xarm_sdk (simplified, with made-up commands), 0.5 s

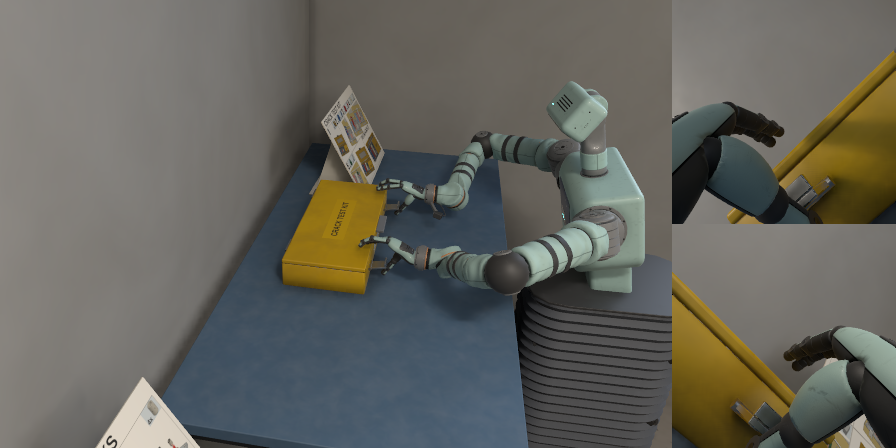R 629 -146 68, 80 0 -60, 60 0 80, 81, tips 13 -11 103, 18 89 104, 4 89 105. L 630 192 67, 80 -6 -60, -60 4 -80, 81, tips 13 12 103, 18 -89 104, 3 -89 105. Base. Camera 494 1578 946, 15 -86 -49, -98 -18 2
right.set_servo_cartesian([628.5, -146.5, 68.3, 127.0, 0.1, 90.0])
right.set_gripper_position(850)
right.move_thumb(12.7, -10.9, 102.9)
right.move_index(18.0, 89.2, 104.1)
right.move_middle(3.6, 89.2, 105.4)
left.set_servo_cartesian([630.3, 192.0, 67.4, -126.7, -0.2, -93.9])
left.set_gripper_position(850)
left.move_thumb(12.6, 12.3, 102.6)
left.move_index(17.9, -89.4, 104.1)
left.move_middle(3.2, -89.4, 105.4)
base.move(0.0, 0.0, 0.0)

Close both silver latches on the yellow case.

right.set_servo_cartesian([629.5, -147.4, 81.6, 127.0, 0.1, 90.0])
right.move_thumb(12.7, -9.9, 103.9)
right.move_index(17.9, 89.5, 104.7)
right.move_middle(3.6, 89.3, 105.4)
left.set_servo_cartesian([632.0, 191.9, 80.5, -127.1, 0.3, -94.2])
left.move_thumb(12.6, 9.3, 103.6)
left.move_index(17.8, -89.4, 104.1)
left.move_middle(3.2, -89.6, 105.4)
base.move(-0.3, 0.0, 0.0)
